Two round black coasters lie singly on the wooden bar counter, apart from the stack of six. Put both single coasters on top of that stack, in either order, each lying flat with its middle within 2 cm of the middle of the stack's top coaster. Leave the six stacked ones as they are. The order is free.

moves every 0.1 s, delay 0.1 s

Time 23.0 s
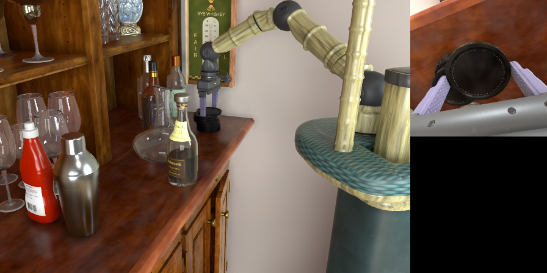C520 R501607618500600499458499409098e565520586

R494508530
R497511518
R499508507
R500502502
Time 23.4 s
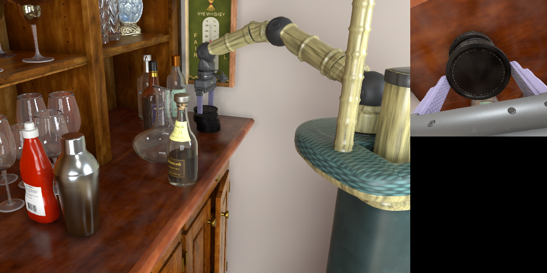C520 R499611629500600500459500409098e562529588

R501499501
hold
hold
R500499497
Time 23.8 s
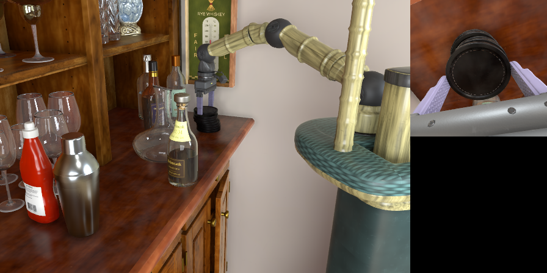C520 R499611630500600500459500409098e562529588

R500500496
R499504499500501500500
R500507502
R500505502
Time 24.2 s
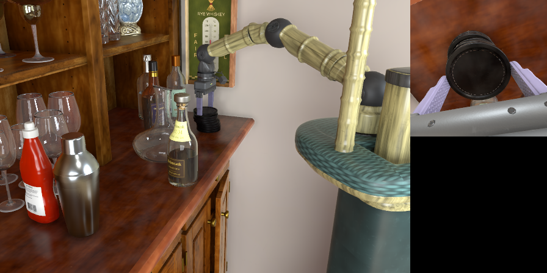C520 R499612628500600500458500409098e562530588

R501502501500500500512
hold
R500500499e503501502
hold
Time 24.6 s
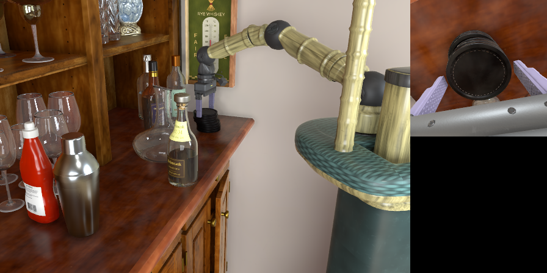C520 R499613629500600500458500409110e562531589

hold
hold
R500499498
hold
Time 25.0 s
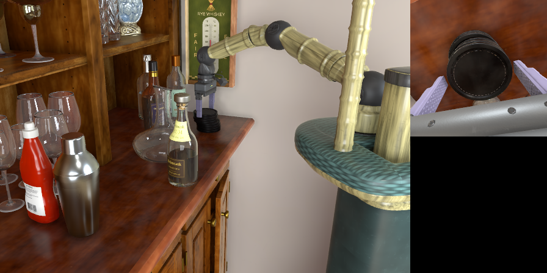C520 R499613629500600500458500409110e562531589

hold
hold
R500490498
R502480498
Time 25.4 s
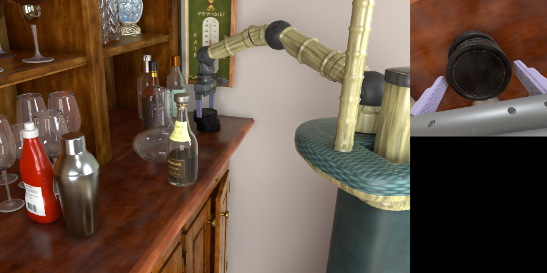C520 R499613629500600500458500409110e562530589

R511471496
R520467493
R526471491
R527480491
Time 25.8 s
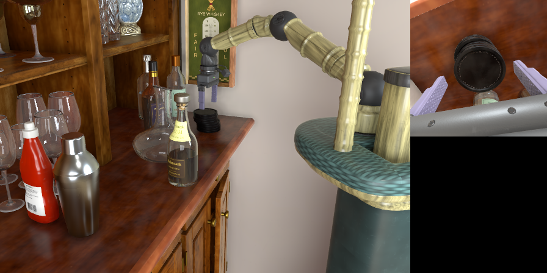C520 R506600626500600500458500409110e570517587

R522487492
R515492494
R507496497
R502498496500500500500
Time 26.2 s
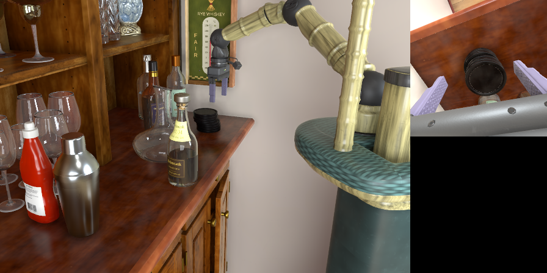C520 R513596624500600500459500409110e576510586

R500498499
R501500502
R501501503
R501500501
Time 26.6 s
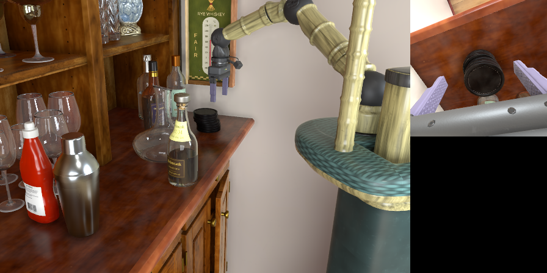C520 R513596623500600500458500409110e576510586

hold
hold
hold
hold
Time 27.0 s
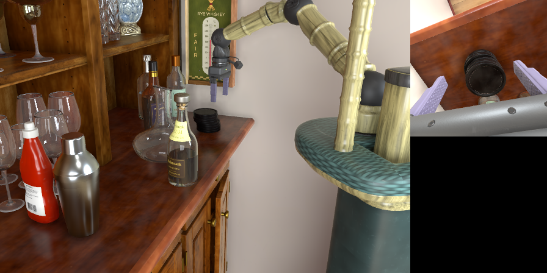C520 R513596624500600500458500409110e576510586

hold
R500499497
R499499498
R498500499
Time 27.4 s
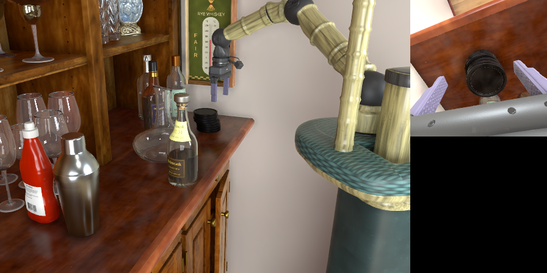C520 R513596624500600500458500409110e576510586

hold
hold
hold
hold
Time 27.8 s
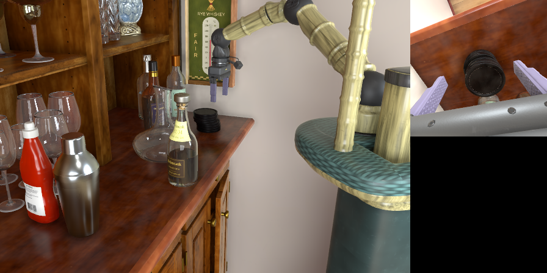C520 R513596623500600500458500409110e576510586

hold
hold
R501499501
hold
hold
hold
hold
R500499497
R500499498
R501500502
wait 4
R500500500
done
